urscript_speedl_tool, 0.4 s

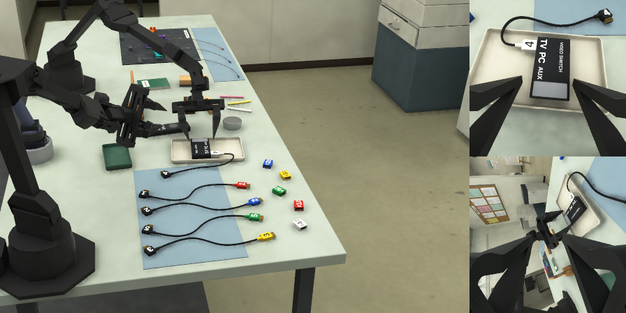R -177 660 1334, 59 37 72, -28 93 -24, 38. L -83 796 1487, 11 78 -62, -99 2 -14, 66. Camera 827, 1 50 87, 100 -2 0

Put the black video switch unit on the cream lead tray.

speedl(in_tool([0.000, 0.000, 0.000, 0.00, 0.00, 0.00]), a=5) # right
rq_move(107) # right
speedl(in_tool([0.045, -0.010, -0.143, 0.01, 0.01, 0.01]), a=5) # left
rq_move(1) # left
